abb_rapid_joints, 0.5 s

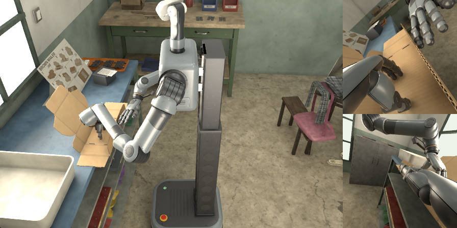R joints -28 47 -21 134 79 -43 -39, 289 -94 855, -10 47 -88, 56 76 34, 28, tips 57 103 74, 33 143 97, 6 153 102, -21 139 102. L joints 26 31 -46 105 62 -66 -34, 467 -4 859, -1 -1 -100, -6 100 -1, 57, tips 16 -13 124, 27 -85 125, 6 -88 125, -16 -85 121. Torso joints 727. Base. Camera 38 1290 1981, 3 -79 -61, -100 -2 -2
T_ROB_R: MoveAbsJ [-28.1,47.4,-21.5,133.7,78.5,-43.5,-39.0], vmax, fine, tool0;
T_ROB_R: g_MoveTo 28.0;
T_ROB_R: Set_thumb [57.5,103.2,73.9];
T_ROB_R: Set_index [33.3,142.7,96.7];
T_ROB_R: Set_middle [5.6,152.7,102.3];
T_ROB_R: Set_ring [-21.3,139.3,101.8];
T_ROB_L: MoveAbsJ [26.2,31.0,-46.2,104.7,61.7,-66.1,-34.3], vmax, fine, tool0;
T_ROB_L: g_MoveTo 56.7;
T_ROB_L: Set_thumb [16.4,-12.9,123.7];
T_ROB_L: Set_index [27.0,-84.7,124.9];
T_ROB_L: Set_middle [5.6,-87.5,125.1];
T_ROB_L: Set_ring [-16.0,-84.8,120.9];
Set_torso [726.6];
Set_base [0.0,0.0,0.0];

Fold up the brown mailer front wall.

T_ROB_R: MoveAbsJ [-18.5,49.8,-22.2,132.4,76.0,-52.0,-26.9], vmax, fine, tool0;
T_ROB_R: g_MoveTo 28.8;
T_ROB_R: Set_thumb [58.2,102.6,73.9];
T_ROB_R: Set_index [33.4,142.5,96.9];
T_ROB_R: Set_middle [5.6,153.2,101.3];
T_ROB_R: Set_ring [-23.2,151.8,86.3];
T_ROB_L: MoveAbsJ [25.7,30.6,-46.6,103.0,62.6,-65.3,-35.9], vmax, fine, tool0;
T_ROB_L: g_MoveTo 42.3;
T_ROB_L: Set_thumb [17.5,-16.8,123.7];
T_ROB_L: Set_index [26.9,-84.6,124.9];
T_ROB_L: Set_middle [5.6,-86.4,125.1];
T_ROB_L: Set_ring [-15.5,-84.9,120.8];
Set_torso [725.7];
